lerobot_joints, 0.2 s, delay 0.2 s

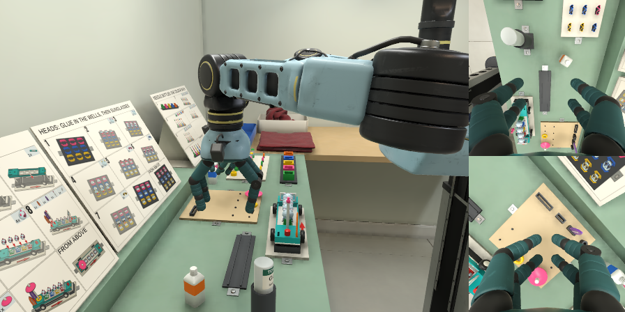R joints 105 41 -118 92 -79 56 -91, 553 -159 119, 18 20 -96, 74 -68 0, 14, tips 18 -15 131, 19 15 131, -19 15 131, -19 -15 131. L joints 104 61 -98 109 -82 92 48, 453 258 202, 0 0 -100, 100 2 0, 69, tips 19 43 131, 19 -43 131, -19 -43 131, -19 43 131. Torso joints 667. Base. Camera 345 814 450, 16 -95 -28, -99 -16 -1
{"right_j1.pos": 105.1, "right_j2.pos": 40.5, "right_j3.pos": -117.9, "right_j4.pos": 91.9, "right_j5.pos": -78.7, "right_j6.pos": 56.4, "right_j7.pos": -90.6, "right_grip.pos": 12, "right_thumb_x.pos": 18.5, "right_thumb_y.pos": -15.3, "right_thumb_z.pos": 130.9, "right_index_x.pos": 18.6, "right_index_y.pos": 14.7, "right_index_z.pos": 130.9, "right_middle_x.pos": -18.6, "right_middle_y.pos": 14.9, "right_middle_z.pos": 131.0, "right_ring_x.pos": -18.6, "right_ring_y.pos": -14.8, "right_ring_z.pos": 131.0, "left_j1.pos": 103.6, "left_j2.pos": 61.2, "left_j3.pos": -97.5, "left_j4.pos": 108.8, "left_j5.pos": -82.5, "left_j6.pos": 91.9, "left_j7.pos": 48.4, "left_grip.pos": 62, "left_thumb_x.pos": 18.6, "left_thumb_y.pos": 43.0, "left_thumb_z.pos": 130.8, "left_index_x.pos": 18.6, "left_index_y.pos": -42.6, "left_index_z.pos": 130.9, "left_middle_x.pos": -18.6, "left_middle_y.pos": -42.8, "left_middle_z.pos": 130.8, "left_ring_x.pos": -18.6, "left_ring_y.pos": 42.9, "left_ring_z.pos": 131.0, "t1.pos": 667.4, "forward.pos": 0.0, "left.pos": 0.0, "turn_left.pos": 0.0}

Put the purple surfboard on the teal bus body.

{"right_j1.pos": 98.8, "right_j2.pos": 35.6, "right_j3.pos": -111.8, "right_j4.pos": 75.6, "right_j5.pos": -70.3, "right_j6.pos": 63.1, "right_j7.pos": -123.5, "right_grip.pos": 12, "right_thumb_x.pos": 18.5, "right_thumb_y.pos": -14.6, "right_thumb_z.pos": 130.3, "right_index_x.pos": 18.6, "right_index_y.pos": 14.5, "right_index_z.pos": 131.2, "right_middle_x.pos": -18.6, "right_middle_y.pos": 15.2, "right_middle_z.pos": 131.1, "right_ring_x.pos": -18.6, "right_ring_y.pos": -15.1, "right_ring_z.pos": 131.1, "left_j1.pos": 103.6, "left_j2.pos": 61.2, "left_j3.pos": -97.5, "left_j4.pos": 108.8, "left_j5.pos": -82.4, "left_j6.pos": 91.9, "left_j7.pos": 48.4, "left_grip.pos": 62, "left_thumb_x.pos": 18.6, "left_thumb_y.pos": 42.9, "left_thumb_z.pos": 130.8, "left_index_x.pos": 18.6, "left_index_y.pos": -42.4, "left_index_z.pos": 130.9, "left_middle_x.pos": -18.6, "left_middle_y.pos": -43.0, "left_middle_z.pos": 130.7, "left_ring_x.pos": -18.6, "left_ring_y.pos": 43.2, "left_ring_z.pos": 131.0, "t1.pos": 667.4, "forward.pos": 0.0, "left.pos": 0.1, "turn_left.pos": 0.0}
